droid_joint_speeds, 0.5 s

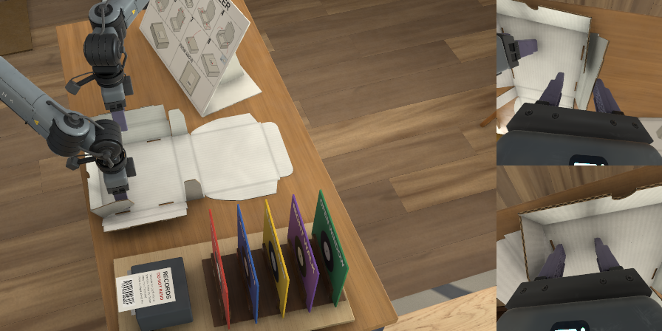R joints -3 20 -25 79 -38 -62 -2, 323 -215 15, 0 0 -100, -90 44 0, 56. L joints -2 -1 -74 85 32 -80 105, 190 -115 105, 8 -4 -100, -89 45 -9, 56. Torso joints 713. Base. Camera 1112 -497 1181, -45 39 -80, 65 76 1

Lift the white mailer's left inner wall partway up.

[0.00, 0.00, 0.00, 0.00, 0.00, 0.00, 0.00, 0.40, -0.02, 0.13, 0.02, 0.24, 0.03, -0.25, -0.09, 0.00, 0.000, 0.000, 0.000, 0.000]
